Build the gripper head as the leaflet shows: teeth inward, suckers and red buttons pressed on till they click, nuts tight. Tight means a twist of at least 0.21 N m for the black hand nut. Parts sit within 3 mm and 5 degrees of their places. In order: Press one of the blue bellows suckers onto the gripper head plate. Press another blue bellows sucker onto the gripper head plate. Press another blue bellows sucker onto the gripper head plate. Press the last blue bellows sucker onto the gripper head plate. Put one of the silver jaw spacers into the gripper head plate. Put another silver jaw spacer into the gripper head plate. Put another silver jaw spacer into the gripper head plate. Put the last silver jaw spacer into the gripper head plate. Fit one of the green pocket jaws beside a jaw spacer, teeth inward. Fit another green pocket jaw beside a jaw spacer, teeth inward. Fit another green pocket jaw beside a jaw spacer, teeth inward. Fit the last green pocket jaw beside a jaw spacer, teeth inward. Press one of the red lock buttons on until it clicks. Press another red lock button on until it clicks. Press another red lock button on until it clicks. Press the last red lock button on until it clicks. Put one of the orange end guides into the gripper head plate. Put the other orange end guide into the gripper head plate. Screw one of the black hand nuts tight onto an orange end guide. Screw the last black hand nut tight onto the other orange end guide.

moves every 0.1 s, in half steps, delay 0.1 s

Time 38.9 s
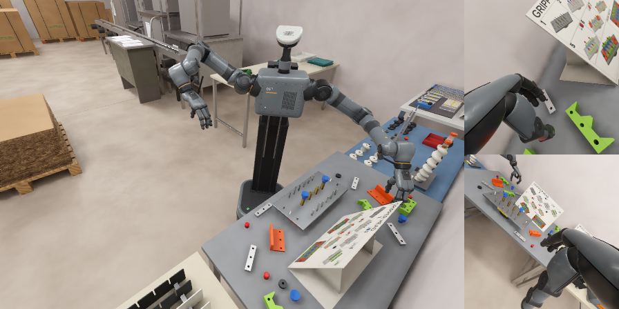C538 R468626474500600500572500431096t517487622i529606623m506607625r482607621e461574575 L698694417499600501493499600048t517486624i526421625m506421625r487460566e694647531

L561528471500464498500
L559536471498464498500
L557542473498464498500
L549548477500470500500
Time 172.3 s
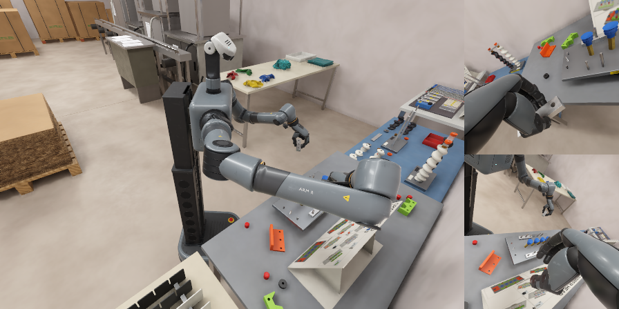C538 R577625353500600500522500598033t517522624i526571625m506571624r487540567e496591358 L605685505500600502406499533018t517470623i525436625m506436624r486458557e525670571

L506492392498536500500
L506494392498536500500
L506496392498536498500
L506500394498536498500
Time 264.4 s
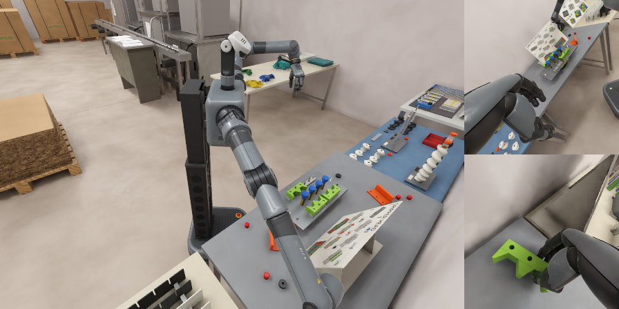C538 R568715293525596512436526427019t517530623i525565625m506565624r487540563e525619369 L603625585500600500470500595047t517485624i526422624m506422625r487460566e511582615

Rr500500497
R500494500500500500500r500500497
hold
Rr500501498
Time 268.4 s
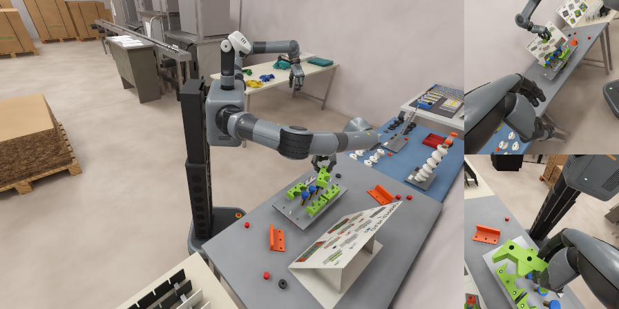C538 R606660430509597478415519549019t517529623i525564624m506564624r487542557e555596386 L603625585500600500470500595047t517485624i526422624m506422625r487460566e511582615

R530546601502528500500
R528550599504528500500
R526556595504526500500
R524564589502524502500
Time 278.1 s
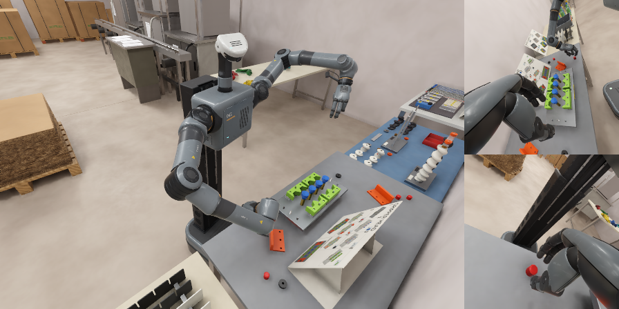C538 R525714399500600499458501591035t517521623i526573624m506572624r487540566e468620366 L634625498500600500532500595047t517485624i526422624m506422625r487460566e578581576

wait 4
R502500500
hold
hold
hold
R498512506
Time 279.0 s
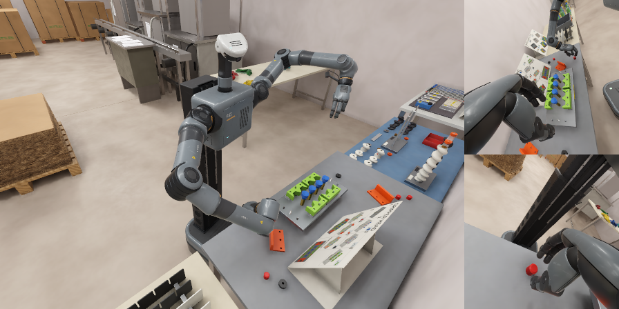C538 R525714399500600499458501591035t517521623i526573624m506572624r487540566e468620366 L634625498500600500532500595047t517485624i526422624m506422625r487460566e578581576

R496524510e508504500
R496532506e510512502
R500530502e508514502
R500526500
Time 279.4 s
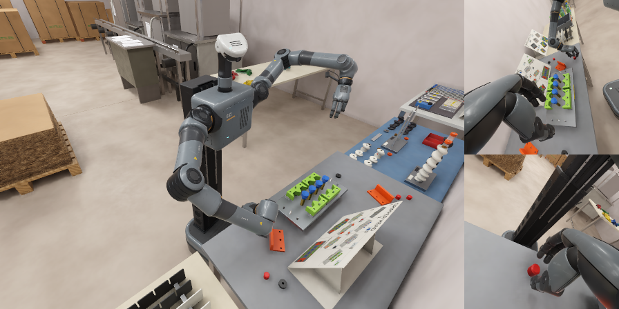C538 R524720400500600499458501591035t517521623i526573624m506572624r487540566e470623366 L634625498500600500532500595047t517485624i526422624m506422625r487460566e578581576

R500518500
hold
R498502500
hold
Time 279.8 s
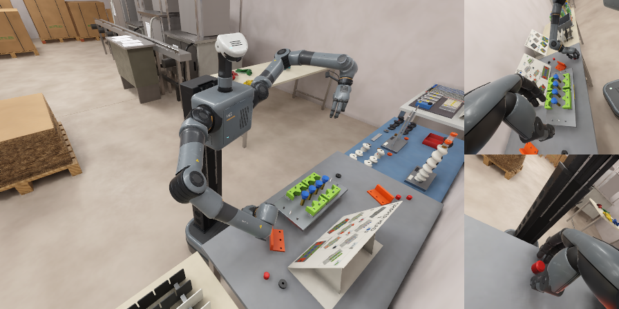C538 R524722400500600499458501591035t517521623i526573624m506572624r487540566e470624366 L634625498500600500532500595047t517485624i526422624m506422625r487460566e578581576

hold
Rt500502500i500499500m500498500
Rt500504500i500497500m500496500
Rm500496500
Rt500503500i500497500m500496500
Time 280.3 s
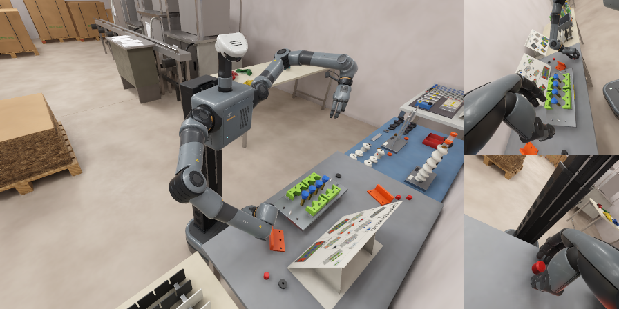C538 R524722400500600499458501591030t517524623i526571624m506569624r487540566e470624366 L634625498500600500532500595047t517485624i526422624m506422625r487460566e578581576

Rt500503500i500497500m500496500
Ri500497500m500496500
Rt500503500i500497500m500496500
Rt500503500i500497500m500496500
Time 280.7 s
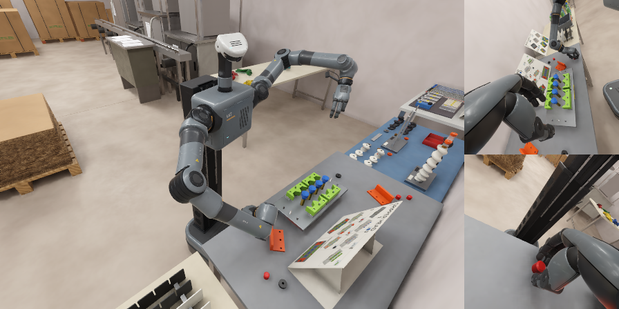C538 R524722400500600499458501591023t517526623i525567624m506564624r487540566e470624366 L634625498500600500532500595047t517485624i526422624m506422625r487460566e578581576

Ri500497500m500496500
Rt500503500i500497500m500496500
Rt500503500i500497500m500495500
Rt500499500i500497500m500501500
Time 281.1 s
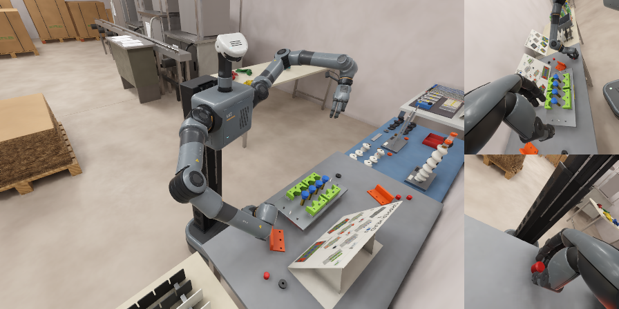C538 R524722400500600499458501591017t517529623i525563624m506560625r487540566e470624366 L634625498500600500532500595047t517485624i526422624m506422625r487460566e578581576

Ri500497501m500501500
Rt500501500i500501500m500499499
R500496500t501509498i500499499m500495498r500500499
R500488500t501515497i500495498m500492498r500500497
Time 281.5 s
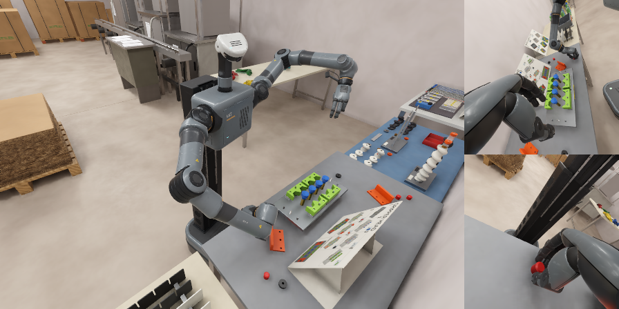C538 R524722400500600499458501591017t517529623i525563624m506560624r487540566e470624366 L634625498500600500532500595047t517485624i526422624m506422625r487460566e578581576

R500476500t501512497
R500458502t501512497i499494498m500493497r500500497
R500448502i499493498r500500497
R500462500m500493497
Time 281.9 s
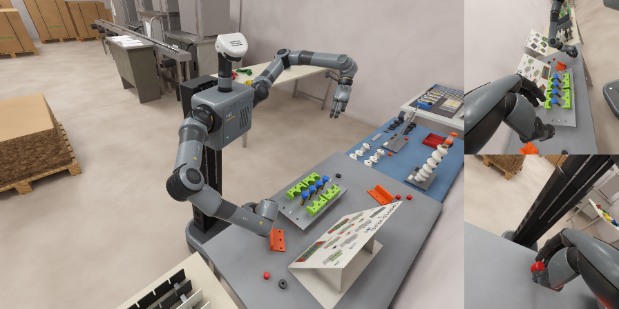C538 R525713400500600499458501591014t517530623i525562624m506559624r487540562e468619366 L634625498500600500532500595047t517485624i526422624m506422625r487460566e578581576

Rt501513496m500493497r500500497
Rr500500497
hold
Rt501514496m500492497r500501498
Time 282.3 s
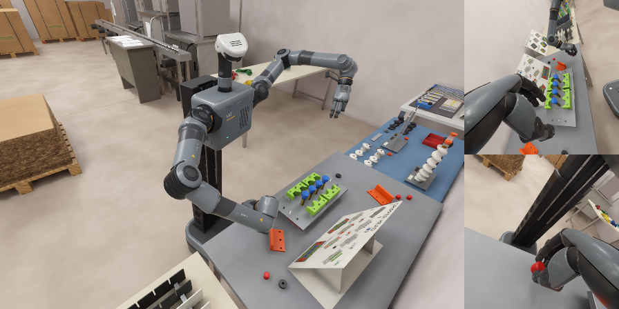C538 R524712400500600499458501591014t517531623i525562624m506559624r487540559e467618365 L634625498500600500532500595047t517485624i526422624m506422625r487460566e578581576

Rr500501498
R504488504m500492496
R510466508500502500500t501515496i499493498r500501499
R526446517500504500500t501515495m500491496
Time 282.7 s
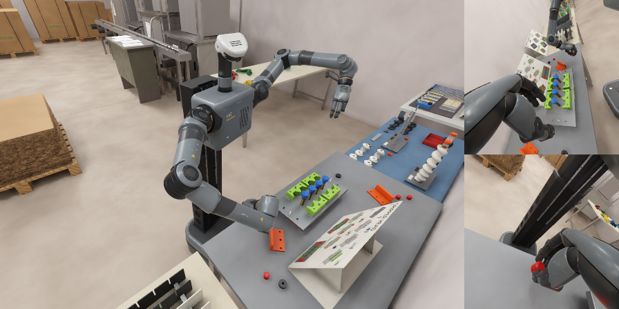C538 R526708401500600499459501591013t517531623i525562624m506559624r487542557e467617365 L634625498500600500532500595047t517485624i526422624m506422625r487460566e578581576

R545438529500506500500t501516495i499492497r500502499
R563440541500508500500
R575446550500508498500t501516495m500491496
R583454552500510498500t501517495
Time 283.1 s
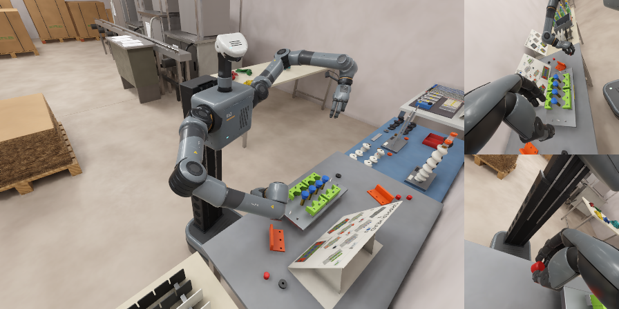C538 R538697409500600499464501593013t517531623i525562624m506559624r486543556e475615365 L634625498500600500532500595047t517485624i526422624m506422625r487460566e578581576

R585458554500510498500
R585464556500510500500
R587468556500510498500e576496518
R589472556500510498500
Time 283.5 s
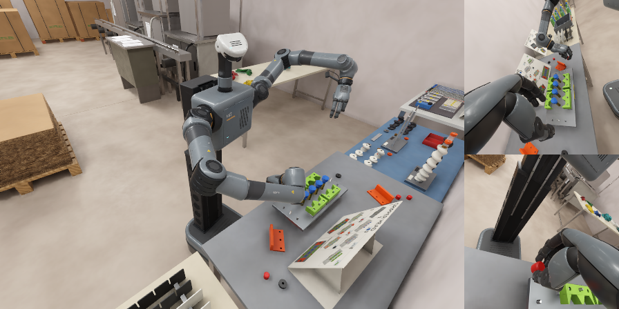C538 R556689421501600499471502596013t516531623i525562624m506559624r486543556e491615368 L634625498500600500532500595047t517485624i526422624m506422625r487460566e578582576

R589476556500512498500
R587482556500512498500
R587486556500510498500
R579494552500510498500
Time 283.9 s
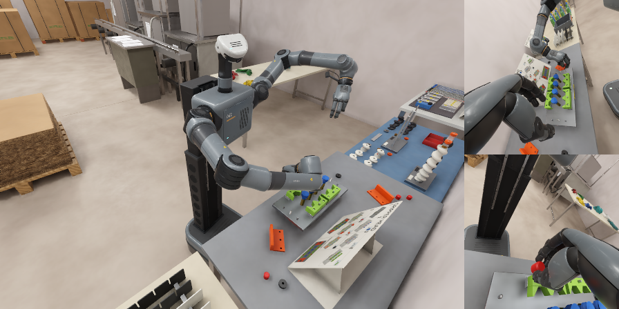C538 R575685433501600498479502598013t516531623i525562624m506559624r486543556e508616376 L634625498500600500532500595047t517485624i526422624m506422625r487460566e578582576

R567502544500508498500
R547514529500506498500
R524528513
R508528502
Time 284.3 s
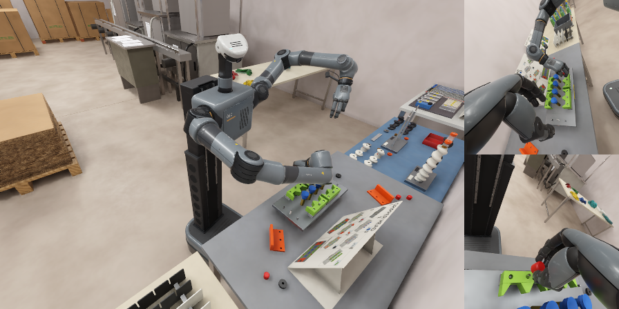C538 R586687440501600498483502599013t516531623i525562624m506559624r486543556e517619383 L634626499500600500532500595047t517485624i526422624m506422625r487460566e578582576

R500514498
hold
R498500500500500498500
Rt503517494m500490495
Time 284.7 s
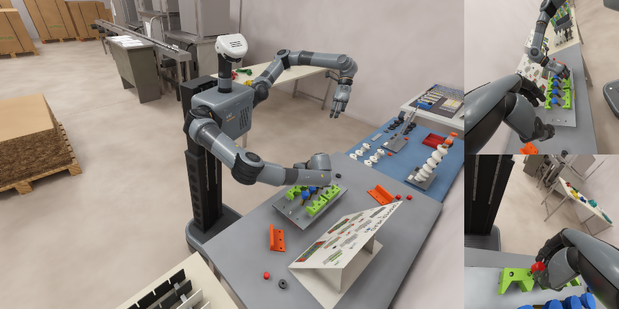C538 R586689440502600498483502599013t516531623i525562624m506559624r486543556e517620383 L634625498500600500532500595047t517485624i526422624m506422625r487460566e578582576

hold
R500506498
R502518496500500498500
R502524496500500496500
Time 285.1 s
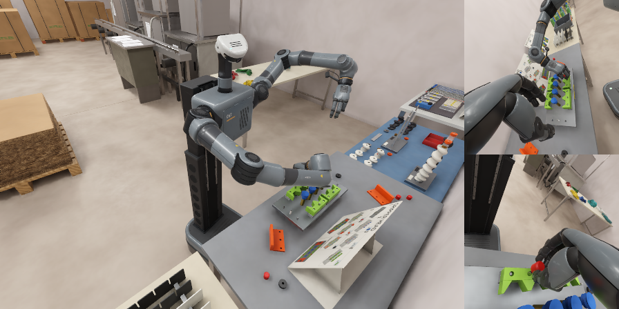C538 R586691440503600498483502599013t517531623i525562624m506559624r486543556e517621383 L634625498500600500532500595047t517485624i526422624m506422625r487460566e578582576

R502518498
R500514498
R498514500
R498512500
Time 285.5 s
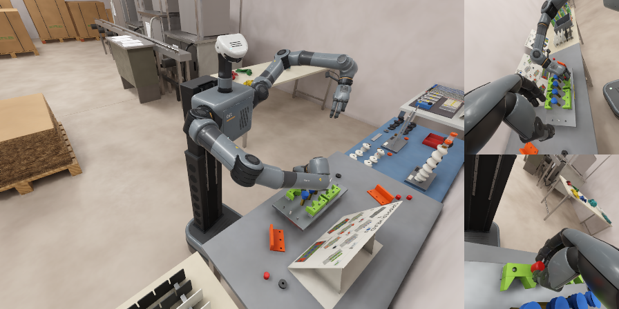C538 R586695439504600498483502599013t517531623i525562624m506559624r486543556e516623383 L634625498500600500532500595047t517485624i526422624m506422625r487460566e578582576

hold
hold
hold
R500506500
R500512500
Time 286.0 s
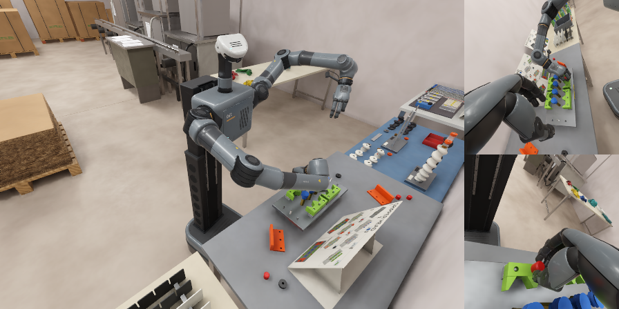C538 R586695439504600498483502599013t517531623i525562624m506559624r486543556e517624384 L634625498500600500532500595047t517485624i526422624m506422625r487460566e578582576

R500516500
R500516500
Rt501517494i499493498
hold
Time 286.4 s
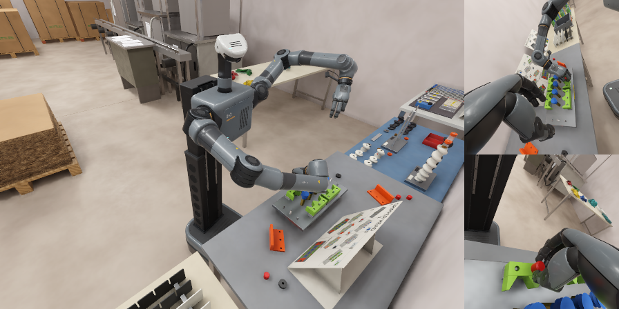C538 R586697439504600499483502599013t517530623i525562624m506558623r486543556e517624384 L633625498500600500532500595047t517485624i526422624m506422625r487460566e578582576

hold
R500502498
R500494498
R500494500
hold
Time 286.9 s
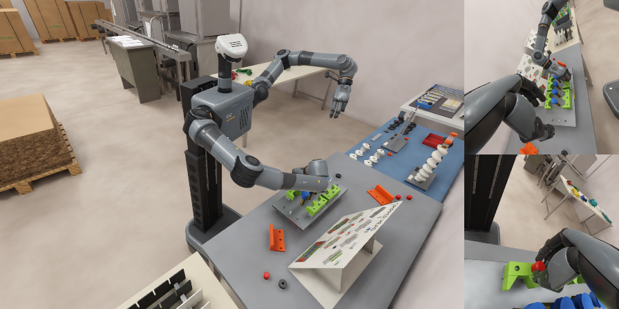C538 R587696439504600498483502599013t517531622i525562624m506558624r486543556e517624384 L634626498500600500532500595047t517485624i526422624m506422625r487460566e578582576

hold
Rt500513496i500494498m500494497
Rt500504499i500498500m500498499
Rt500499500i500501500m500501500
Rt500499500i500501500m500501500
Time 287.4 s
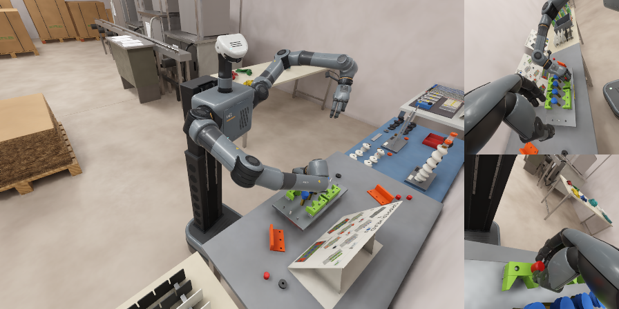C538 R587696439504600498483502599014t517530623i525563624m506559624r486543556e517624384 L634625498500600500532500595047t517485624i526422624m506422625r487460566e578582576

Rt500498500i500502500m500502500
Rt500498500i500502500m500502500
Rt500494500i501506500m500508500r500499502
Rt500492500i501507500m500511500r500498505
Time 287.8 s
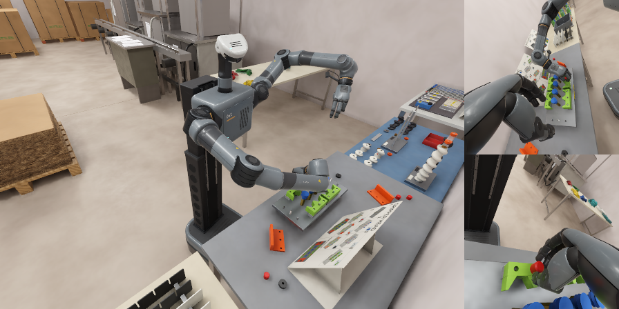C538 R587696439504600498483502599021t517527623i525566624m506562624r486543556e517624384 L634625498500600500532500595047t517485624i526422624m506422625r487460566e578582576

Rt500494500m500510500r500497506
Rr500498507
R500496500t500500501r500499505
R498474500t500500501r500500504
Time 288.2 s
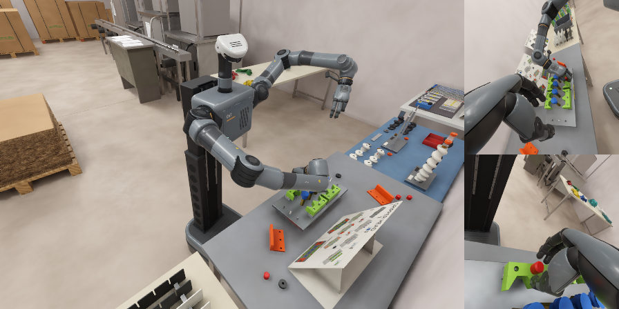C538 R587696439504600498483502599035t517521623i526572624m506572624r487540564e517624384 L634625498500600500532500595047t517485624i526422624m506422625r487460566e578582576

R496450494500502500500
R485442472500510500500
R471446443500518500500
R460466419502526502500
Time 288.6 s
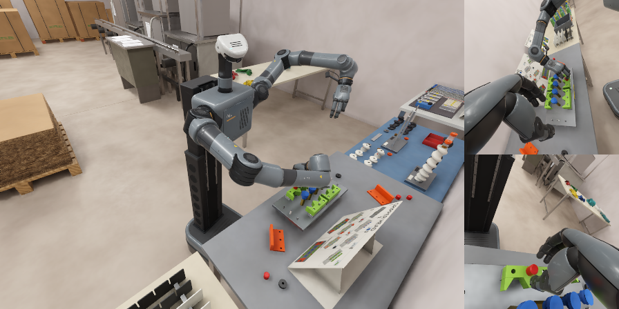C538 R584685433504600498490503599035t517521624i526572624m506572624r487540566e510617378 L634626499500600500532500595047t517485624i526422624m506422625r487460566e578582576

R452486405502530502500
R450502399502530502500
R452508401500530502500
R452516403500532502500
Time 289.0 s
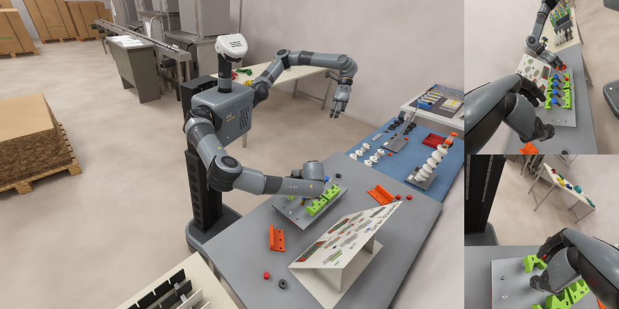C538 R573684412503600498513502599035t517521624i526572624m506572624r487540566e491615368 L634625498500600500532500595047t517485624i526422624m506422625r487460566e578582576

R452518403500530500500
R452522401502530500500
R452524401502530502500
R452526403500530502500
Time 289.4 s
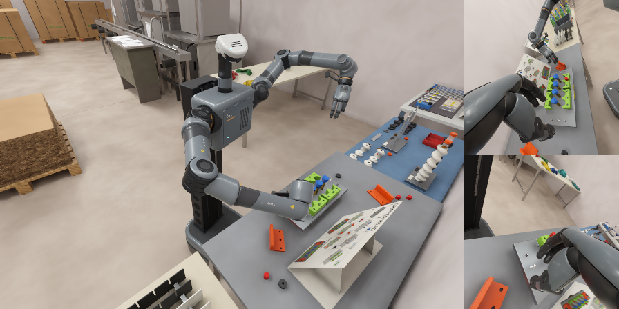C538 R564688394502600499533501595035t517521624i526572624m506572624r487540566e475615365 L634625498500600500532500595047t517485624i526422624m506422625r487460566e578582576

R454526405500530500500e444494499
R454530405500530500500
R454532405500530500500
R454536405500530500500
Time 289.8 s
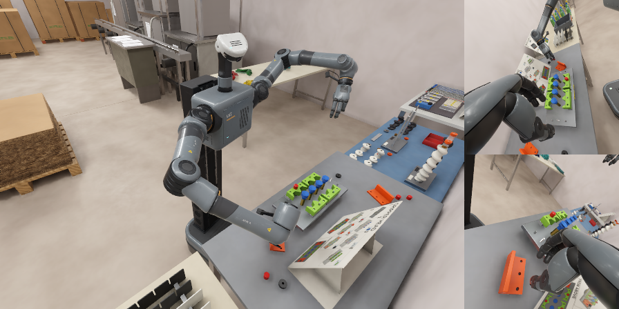C538 R555694373501600498553501585035t517521624i526572624m506572624r487540566e464615365 L634625498500600500532500595047t517485624i526422624m506422625r487460566e578581576

R456538405500530500500
R456542409500528500500
R460544415500526500500
R468546429500522500500
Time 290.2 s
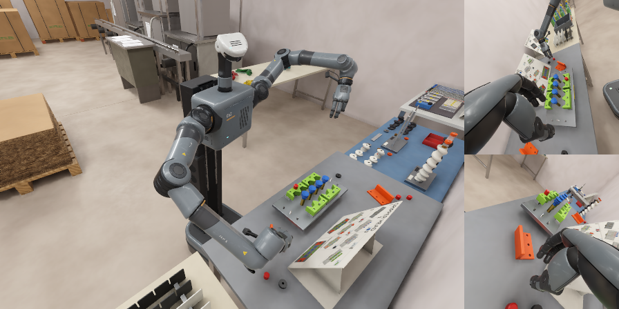C538 R545702353501600499570500572035t517521624i526572624m506572624r487540566e459619366 L634625498500600500532500595047t517485624i526422624m506422625r487460566e578581576

R475546447500516500500
R485544470500510500500
R494540488
R500524498
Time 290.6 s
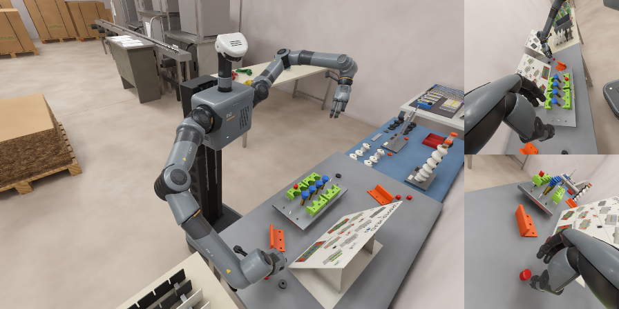C538 R540712343501600500577499564035t517521624i526572624m506572624r487540566e460625367 L634625498500600500532500595047t517485624i526422624m506422625r487460566e578581576

hold
hold
hold
R496510502
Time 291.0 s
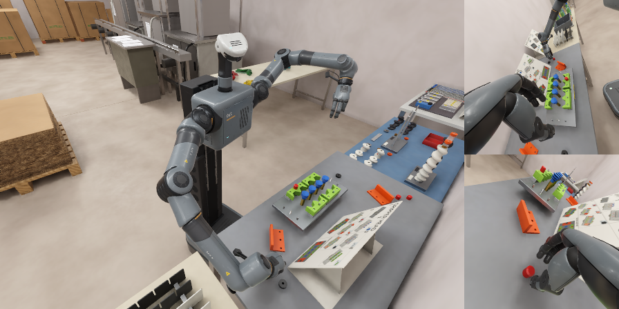C538 R541714343501600499577500564035t517521624i526572624m506572624r487540566e460625367 L634625498500600500532500595047t517485624i526422624m506422625r487460566e578581576

R492524504498500502500
R494532502
R498532500
R500526500
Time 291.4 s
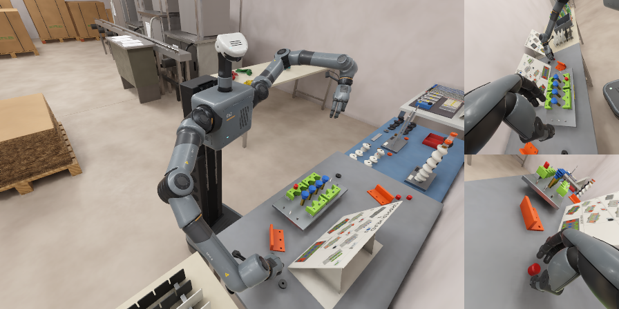C538 R539721344500600499577501564035t517521624i526572624m506572624r487540566e461628367 L634625498500600500532500595047t517485624i526422624m506422625r487460566e578581576

R500516500
R500508500
hold
hold
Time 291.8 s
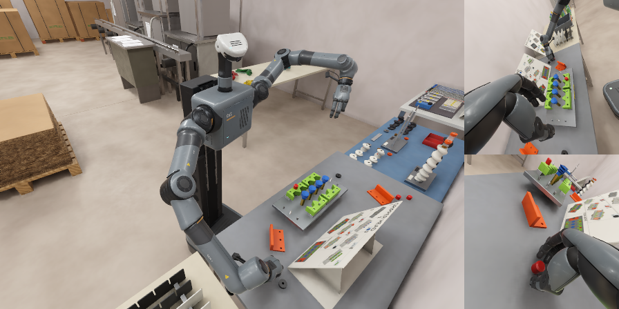C538 R539722344500600499577501564035t517521624i526572624m506572624r487540566e462630368 L634625498500600500532500595047t517485624i526422624m506422625r487460566e578581576

hold
Rt500506500i500496500m500496500
hold
Ri500496500m500496500
Rt500505500i500496500m500496500
Ri500496500m500496500
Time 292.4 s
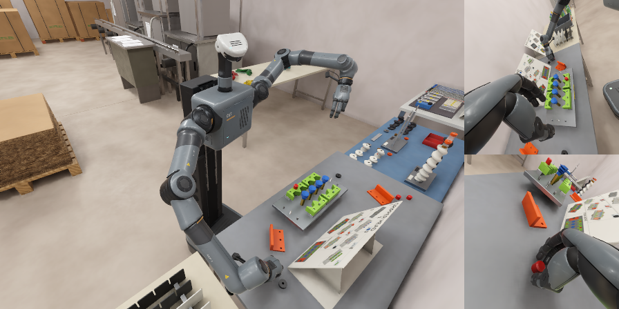C538 R539722344500600498577501564024t517527624i525567624m506568624r487540566e462630368 L634625498500600500532500595047t517485624i526422624m506422625r487460566e578581576

Rt500504500i500496500m500496500
Rt500504500i500496500m500496500
Rt500505500i500496500m500496500
Rt500500499i500501500m500496500
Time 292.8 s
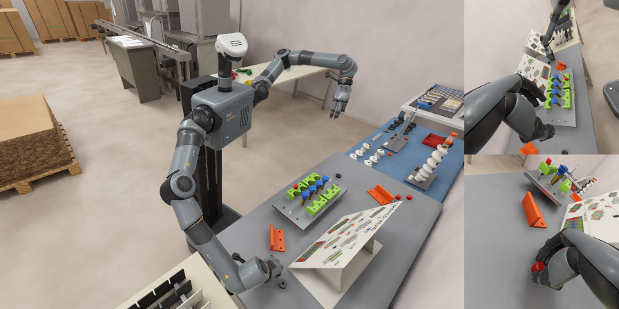C538 R539722344500600498577501564017t517530624i525564625m506564624r487540566e462630368 L634625498500600500532500595047t517485624i526422624m506422625r487460566e578581576

Rt500504499i500498500m500499500
R500492500t501512496i500495498m500496498r500500498
R500482500t501516496i499493498m500495498r500500497
R500466500t501514496m500495497
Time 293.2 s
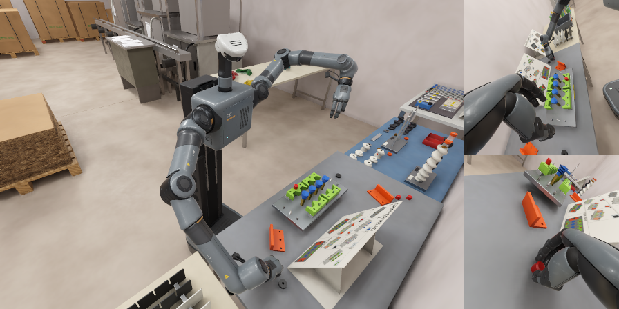C538 R539721344500600498577501564015t517532623i525563625m506563624r487540565e461628368 L634625498500600500532500595047t517485624i526422624m506422625r487460566e578581576

R500450502i499493498m500494497r500500497
R500452502r500500497
R498476502m500494498
Rt502513496r500500497
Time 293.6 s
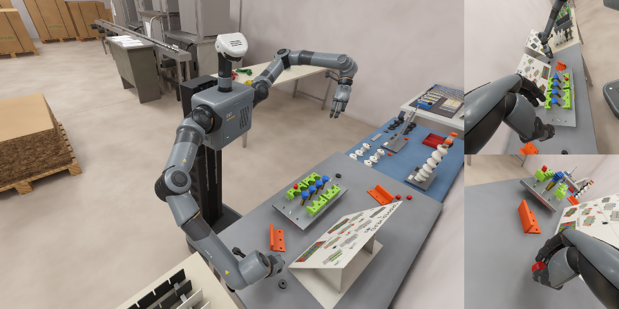C538 R539712344500600498577501564014t517533623i525563624m506563624r487540561e458623367 L634625498500600500532500595047t517485624i526422624m506422625r487460566e578581576

hold
hold
R500500500r500501498
R502496502
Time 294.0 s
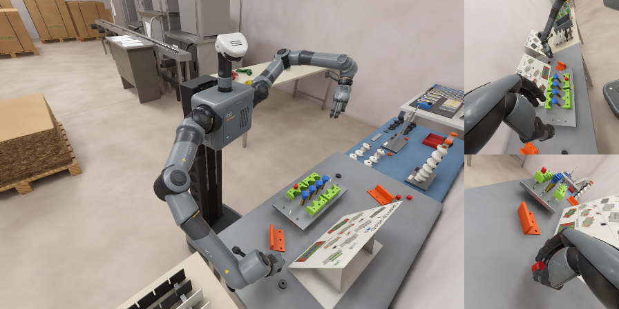C538 R539712344500600499577501564014t517533623i525563624m506563624r487540559e458623367 L634625498500600500532500595047t517485624i526422624m506422625r487460566e578581576

R508476508
R516456516r500501499
R533446533
R549446551
